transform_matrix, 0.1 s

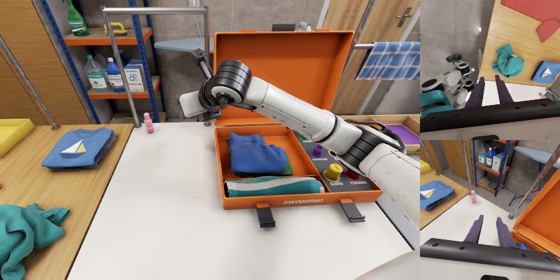R 625 -184 957, 75 7 -66, 10 -100 0, 38. L 353 355 1021, 14 -26 -96, 99 2 14, 31. Base. Head -24 40. Camera 148 -35 1271, 70 -31 -64, -41 -91 0
right matrix: 0.660 0.098 0.745 0.625 0.064 -0.995 0.074 -0.184 0.749 -0.001 -0.663 0.957; gripper: 0.038
left matrix: 0.015 0.990 0.141 0.353 0.966 0.022 -0.257 0.355 -0.257 0.140 -0.956 1.021; gripper: 0.031
base: 0.000 0.000 0.000
head: -0.420 0.699

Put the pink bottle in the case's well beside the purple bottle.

right matrix: 0.648 0.133 0.750 0.653 0.084 -0.991 0.103 -0.154 0.757 -0.004 -0.654 0.954
left matrix: 0.015 0.990 0.141 0.353 0.966 0.022 -0.258 0.355 -0.259 0.140 -0.956 1.021
